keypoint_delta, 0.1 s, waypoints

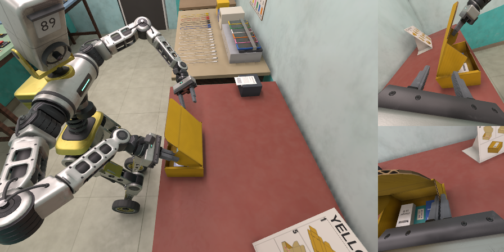R -89 582 335, 81 58 -1, -1 -1 -100, 2. L -40 574 618, 19 29 -94, -83 56 0, 54. Base. Camera 731, -5 77 64, 100 7 0

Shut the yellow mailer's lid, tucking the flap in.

R500501500500498495500498504 L501501464498500501497500500 B500500500
